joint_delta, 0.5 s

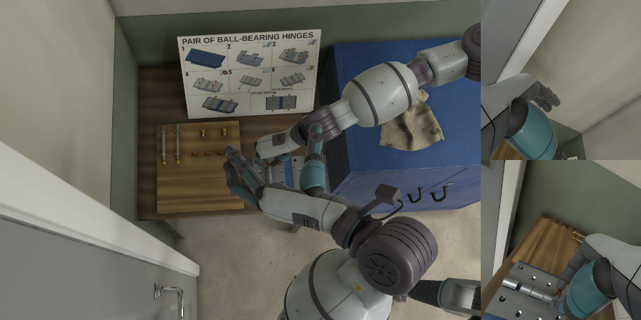R joints 56 68 -66 112 49 -44 40, 629 -298 96, 1 11 -99, 97 25 4, 2, tips 22 42 153, 24 74 155, 9 56 79. L joints 80 0 -32 121 20 -111 116, 617 -146 707, 43 -82 -37, -85 -51 15, 119, tips 21 14 152, 30 -130 154, 6 -130 154. Torso joints 550. Base. Camera 602 88 1385, 8 -27 -96, -96 -29 0

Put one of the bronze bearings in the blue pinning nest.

R495498498493499507497498t501506498i501494498m500499500 L500500500500500500500500t500500500m500500500 B500500500
